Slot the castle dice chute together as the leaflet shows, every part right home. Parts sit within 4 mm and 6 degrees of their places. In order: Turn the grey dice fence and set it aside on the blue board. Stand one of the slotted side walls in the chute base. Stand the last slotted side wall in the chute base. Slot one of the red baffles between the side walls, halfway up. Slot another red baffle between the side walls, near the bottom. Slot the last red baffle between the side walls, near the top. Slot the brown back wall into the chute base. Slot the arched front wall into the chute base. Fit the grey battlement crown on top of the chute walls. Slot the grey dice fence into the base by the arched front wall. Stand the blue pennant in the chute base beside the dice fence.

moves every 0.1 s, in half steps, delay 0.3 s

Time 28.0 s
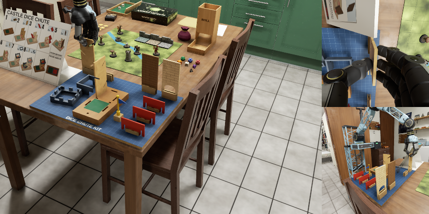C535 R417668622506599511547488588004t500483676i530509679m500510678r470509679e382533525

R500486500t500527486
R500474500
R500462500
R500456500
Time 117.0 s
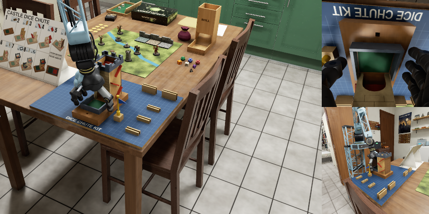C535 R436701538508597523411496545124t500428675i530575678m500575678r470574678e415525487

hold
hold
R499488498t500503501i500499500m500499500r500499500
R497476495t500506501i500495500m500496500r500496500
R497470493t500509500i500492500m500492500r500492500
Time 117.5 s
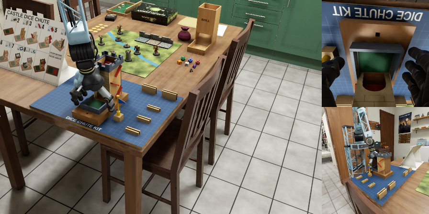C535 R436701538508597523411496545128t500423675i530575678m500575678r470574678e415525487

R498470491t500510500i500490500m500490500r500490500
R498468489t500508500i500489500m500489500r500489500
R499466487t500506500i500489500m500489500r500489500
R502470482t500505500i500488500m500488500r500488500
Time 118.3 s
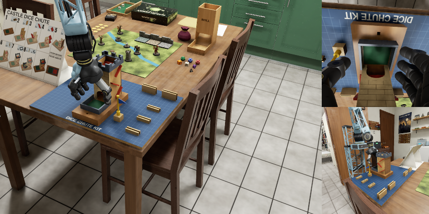C535 R436689533508597523411497545096t500436676i530555678m500556678r470555678e416518471

R525488473507500496500t500510500i500488500m500488500r500488500
R528494476510502494500t500510500i500488500m500488500r500488500
R529498480512502493500t500511500i500488500m500488500r500488500
R533500481512500493500t500511500i500488500m500488500r500488500
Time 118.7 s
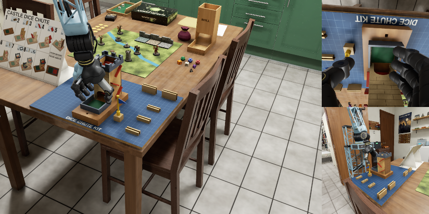C535 R440686528510596526411497545077t500444676i530544678m500544678r470543678e415515463

R535500482510500492500t500512500i500495500m500495500r500494500
R535502484510502492500t500512500i500495500m500495500r500495500
R534504487510502492500t500512500m500497500
R533510489510500494500i500499500m500499500r500499500
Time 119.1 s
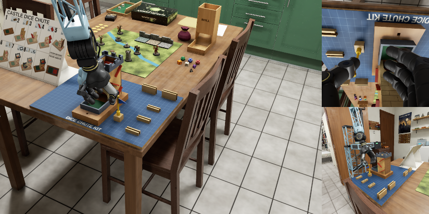C535 R447685523515593535411497545048t500457676i530528678m500528678r470528678e411513467

R530516493505500495500t500507498i500495499m500495499r500495499
R525518498503502497500t500502500i500499500m500499500r500499500
R518518502503502497500t500504500
R514518503502500499500t500506498i500497499m500497499r500498499
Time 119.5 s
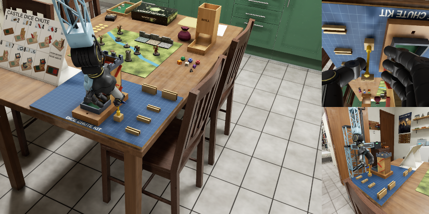C535 R454686520519589541411498546033t500469676i530525678m500525678r470525678e411515471

R509518506t500514496i500493498m500493498r500494498
R505512505t500501500i500501500m500501500r500501500
R501504502
hold
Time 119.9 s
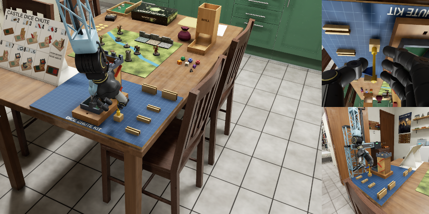C535 R458691521520588543411498546025t500474675i530522678m500522678r470522678e415519474

hold
R503512507
R505524514
R507530514
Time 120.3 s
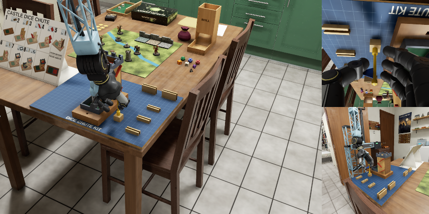C535 R459691522520588543411498546025t500475675i530523678m500524678r470523678e416520475

R505526512
R504520509
R504514509500502500500
R501508504
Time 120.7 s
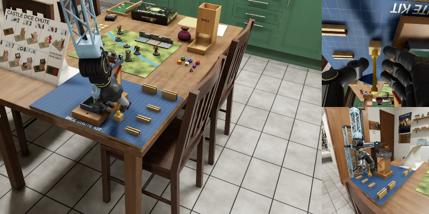C535 R460696524520588543411498546026t500474675i530524678m500524678r470523678e418524479

hold
R500500500
hold
Rt500510500m500492501
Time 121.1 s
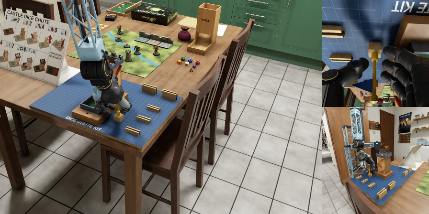C535 R460699525520588542412498547026t500474675i530524678m500524678r470523678e420527483

Rt500513500m500491500
Rm500490499
Rt500507500m500489498
hold
Rt500503500m500492498
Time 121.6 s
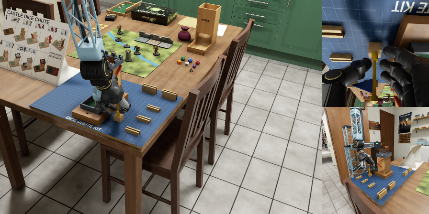C535 R460699525520588542412498547011t500482676i530524678m500517678r470523678e420527483

Rt500505500m500490497
Rt500507499m500487496
Rt500508498m500487495
Rt500510497m500485494
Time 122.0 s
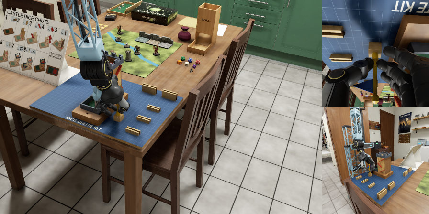C535 R460699525520588542412498547003t500485676i530524678m500512678r470523678e420527483

Rt500511495m500484493
hold
hold
R500482500
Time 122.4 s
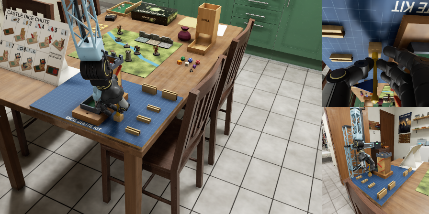C535 R460699525520588542412498547002t500486677i530524678m500511678r470523678e420527483

R500466500
R498458500
R500464500
R500478500
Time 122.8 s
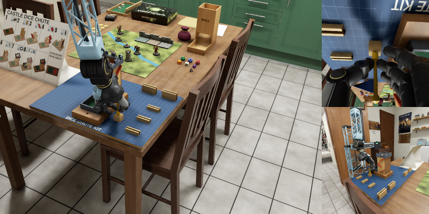C535 R461697526521588542412498547001t500486677i530524678m500511678r470523678e419526482

hold
hold
hold
R482488496
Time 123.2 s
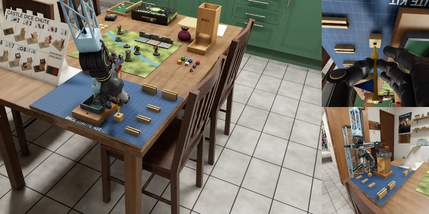C535 R460690525521588542412498547001t500486677i530524678m500511678r470523678e416520476

R461476493
R439466490
R425464486
R419470485500502502500
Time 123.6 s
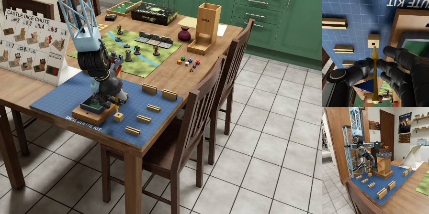C535 R458689525520588542412498547001t500486677i530524678m500511678r470523678e415519476

R414480488499504504500
R417502495499504504500
R425518503
R453528507
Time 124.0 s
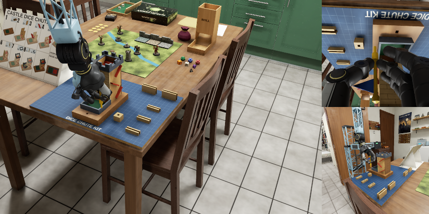C535 R442682522520588542412498548001t500486677i530524678m500511678r470523678e402511476

R479530509
R498528510
R504522509
R501512504
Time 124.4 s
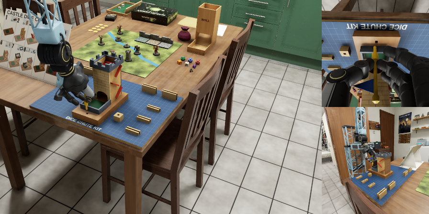C535 R429686522520589542413497549001t500486677i530524678m500511678r470524678e395510484

hold
R500500500
hold
R500500500500502500500
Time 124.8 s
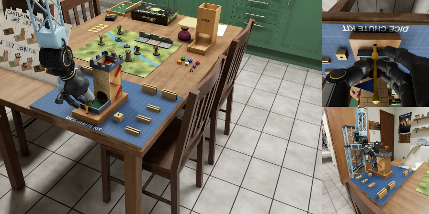C535 R429690524520589542413497549001t500486677i530524678m500511678r470524678e398514490

R500504502
R500508502500504502500
R501510502
R500510500
R500510500
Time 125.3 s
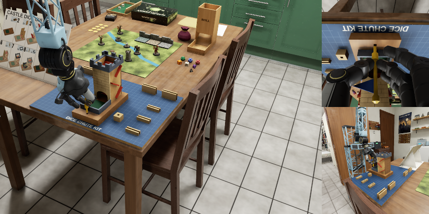C535 R429690524520589542413497549001t500486677i530524678m500511678r470524678e398515490

R500512500
R500512500
R500512500
R500514500t500501499m500495497
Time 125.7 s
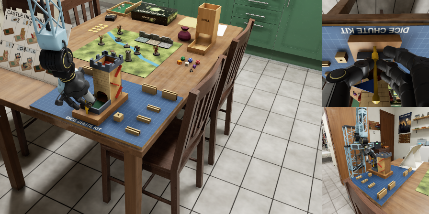C535 R429692524520589541414496551001t500486677i530524678m500511678r470524678e399517492

R500514500t500502498m500493496
R500514500
R500514500t500506497m500490495
R500514500t500508497m500488494
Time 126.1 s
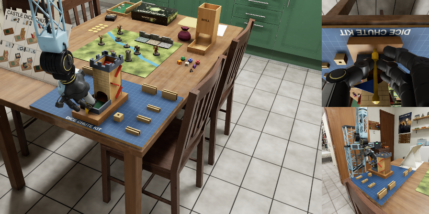C535 R429695524520589541414496551002t500486677i530524678m500511678r470524678e401519494

R500514500t500509497m500486494
hold
hold
hold
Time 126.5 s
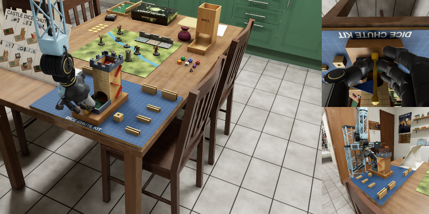C535 R429697524520589541414496551002t500485676i530524678m500511677r470524678e402521497

Rt500501500m500498500
R502500500m500499500
Rt500499500m500500499
Ri500501500m500500499r500501500
Ri500502500m500500499r500502500
